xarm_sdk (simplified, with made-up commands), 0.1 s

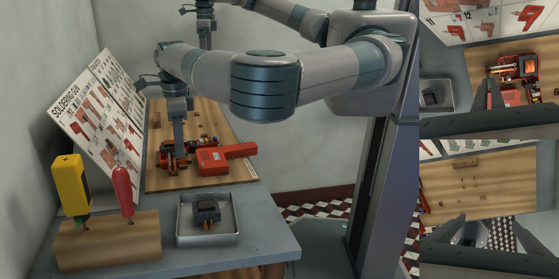R 555 -205 220, 0 0 -100, 0 -100 0, 128. L 562 300 80, 0 -1 -100, 29 -96 0, 9. Base. Camera 367 1041 475, 13 -89 -43, -99 -13 -3
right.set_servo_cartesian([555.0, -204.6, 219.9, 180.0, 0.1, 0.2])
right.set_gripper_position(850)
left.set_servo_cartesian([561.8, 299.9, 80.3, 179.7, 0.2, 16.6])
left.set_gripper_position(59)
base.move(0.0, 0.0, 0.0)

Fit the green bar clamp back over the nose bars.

right.set_servo_cartesian([556.3, -205.5, 219.4, 180.0, 0.2, 0.2])
left.set_servo_cartesian([596.9, 260.3, 78.1, 179.8, 0.3, 17.1])
left.set_gripper_position(0)
base.move(0.1, -0.1, 0.0)
